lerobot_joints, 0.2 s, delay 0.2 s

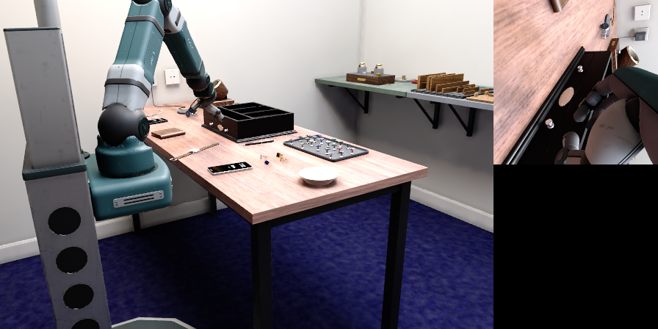R joints -49 29 107 -6 -54, 488 467 79, 63 -2 -78, 1 100 -2, 8, tips 17 31 106, 18 63 108, 6 43 74. Torso joints 469. Base. Camera -80 -1011 419, 39 87 -31, 91 -42 -3
{"j1.pos": -49.2, "j2.pos": 29.2, "j3.pos": 106.5, "j4.pos": -6.4, "j5.pos": -54.1, "grip.pos": 8, "thumb_x.pos": 17.2, "thumb_y.pos": 30.5, "thumb_z.pos": 106.3, "index_x.pos": 18.0, "index_y.pos": 63.2, "index_z.pos": 107.7, "middle_x.pos": 6.5, "middle_y.pos": 43.3, "middle_z.pos": 74.3, "t1.pos": 469.0, "forward.pos": 0.0, "left.pos": 0.0, "turn_left.pos": 0.0}

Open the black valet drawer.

{"j1.pos": -48.9, "j2.pos": 39.2, "j3.pos": 98.9, "j4.pos": -9.0, "j5.pos": -61.5, "grip.pos": 8, "thumb_x.pos": 17.3, "thumb_y.pos": 30.0, "thumb_z.pos": 106.6, "index_x.pos": 17.9, "index_y.pos": 63.3, "index_z.pos": 107.8, "middle_x.pos": 6.5, "middle_y.pos": 43.3, "middle_z.pos": 74.4, "t1.pos": 469.1, "forward.pos": 0.0, "left.pos": 0.0, "turn_left.pos": 0.0}
